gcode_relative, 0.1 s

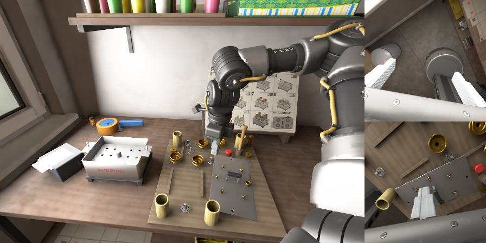R 420 -387 156, 0 0 -100, 48 -88 0, 0. L 361 395 281, 0 0 -100, 10 -99 0, 110. Base. Head -34 32. Camera 124 -51 541, 70 -48 -53, -56 -83 0

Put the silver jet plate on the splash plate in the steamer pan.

T1 G91 G1 X-3.5 Y-3.6 Z-4.2 A0.4 B-0.2 C1.0 S40.0
